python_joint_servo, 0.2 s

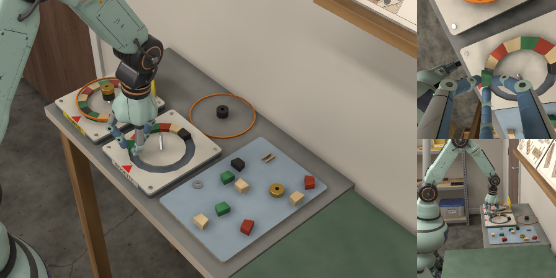R joints -14 23 119 4 37 58, 364 114 57, -12 5 -99, 67 -73 -12, 18, tips 0 -18 146, 15 10 145, -12 7 143. Torso joints 289. Base. Camera -82 -757 1002, 43 58 -69, 80 -60 -1
arm.servo_j([-0.244, 0.398, 2.084, 0.078, 0.649, 1.008])
arm.gripper.move(0.018)
arm.move_thumb(0.000, -0.018, 0.146)
arm.move_index(0.015, 0.010, 0.145)
arm.move_middle(-0.012, 0.007, 0.143)
torso.move(0.289)
base.move(0.000, 0.000, 0.000)

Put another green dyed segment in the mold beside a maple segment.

arm.servo_j([-0.241, 0.408, 2.085, 0.086, 0.640, 1.000])
arm.gripper.move(0.003)
arm.move_thumb(0.000, -0.015, 0.144)
arm.move_index(0.012, 0.004, 0.143)
arm.move_middle(-0.012, 0.007, 0.144)
